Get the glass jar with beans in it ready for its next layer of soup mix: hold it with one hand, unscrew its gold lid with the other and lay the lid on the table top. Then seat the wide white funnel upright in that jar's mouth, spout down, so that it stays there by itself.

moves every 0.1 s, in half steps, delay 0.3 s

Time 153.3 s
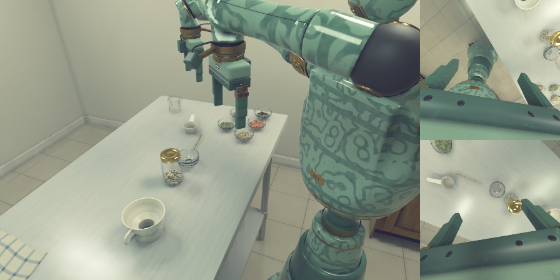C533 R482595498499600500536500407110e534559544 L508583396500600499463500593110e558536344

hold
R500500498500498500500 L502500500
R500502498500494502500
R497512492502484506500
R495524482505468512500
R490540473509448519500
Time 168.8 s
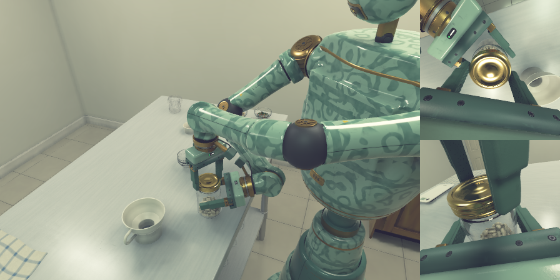C533 R486660415402517493493499600076e513621478 L494649415499600499420499440072e543581363

R496498504498514498500 L508498501502382496500e504522498
R496498504498514500500 L508498501502382498500
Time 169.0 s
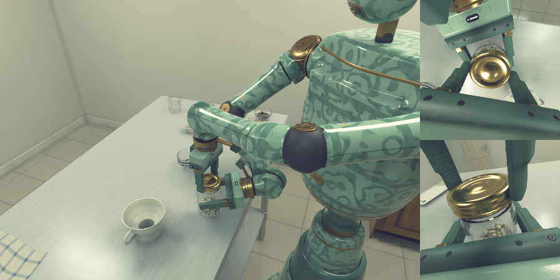C533 R486660415401517498498499600076e514624478 L494648414499600499461499408072e543582363

R496498504498514500500 L506500502502384498500
R496500504498514500500 L506500504502382498500
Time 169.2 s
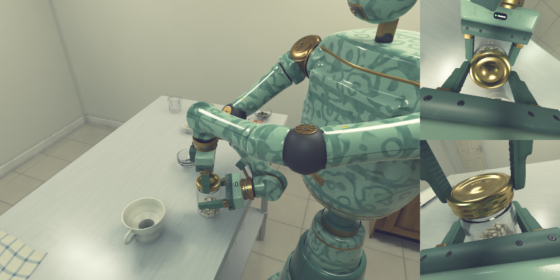C533 R486660416402517503503499600076e516626477 L493648414499600499503499400072e543584363

R496498502500512500500 L506498504502382496500
R498498502500512500500 L506498504502382496500
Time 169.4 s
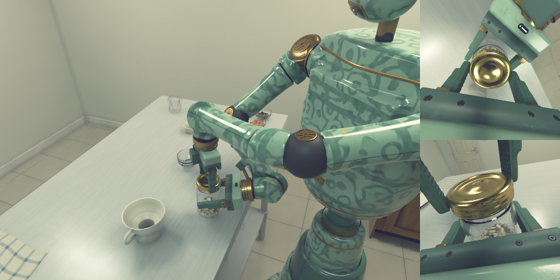C533 R486660416402517508508500600076e518628477 L494648414499600499543500410072e544586363

R498496502502514500500 L506498504502384496500
R500498502502514500500 L506498504502384498500
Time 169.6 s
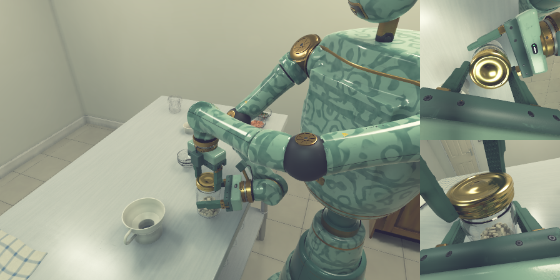C533 R486660416402517513513501599076e520630476 L494648414499600499577501436072e544588363

R500496502502512500500e525524488 L506498502502382496500
R500498502502512502500 L506498504502382496500e500502502
